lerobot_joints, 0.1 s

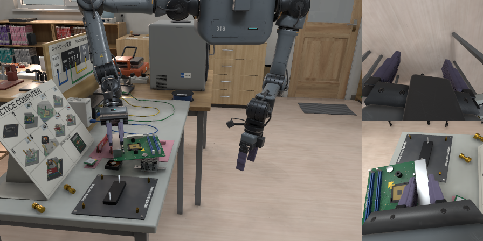R joints -15 96 -46 112 21 -12 -98, 404 -487 892, 74 10 -66, 14 -99 1, 26. L joints 1 -7 -28 90 -6 -91 84, 389 -17 779, 1 -12 -99, 77 -63 9, 94. Torso joints 478. Base. Camera 1406 -369 1360, -92 10 -37, 10 99 1
{"right_j1.pos": -15.2, "right_j2.pos": 95.9, "right_j3.pos": -46.4, "right_j4.pos": 111.5, "right_j5.pos": 21.0, "right_j6.pos": -11.7, "right_j7.pos": -97.8, "right_grip.pos": 28, "left_j1.pos": 0.9, "left_j2.pos": -7.4, "left_j3.pos": -28.2, "left_j4.pos": 90.3, "left_j5.pos": -5.8, "left_j6.pos": -90.7, "left_j7.pos": 84.3, "left_grip.pos": 100, "t1.pos": 478.4, "forward.pos": 0.0, "left.pos": 0.0, "turn_left.pos": 0.0}

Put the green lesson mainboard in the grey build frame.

{"right_j1.pos": -13.9, "right_j2.pos": 95.3, "right_j3.pos": -45.7, "right_j4.pos": 112.8, "right_j5.pos": 19.5, "right_j6.pos": -20.1, "right_j7.pos": -92.4, "right_grip.pos": 0, "left_j1.pos": 0.9, "left_j2.pos": -7.4, "left_j3.pos": -28.2, "left_j4.pos": 90.3, "left_j5.pos": -5.8, "left_j6.pos": -90.7, "left_j7.pos": 84.3, "left_grip.pos": 100, "t1.pos": 478.5, "forward.pos": 0.0, "left.pos": 0.0, "turn_left.pos": 0.0}
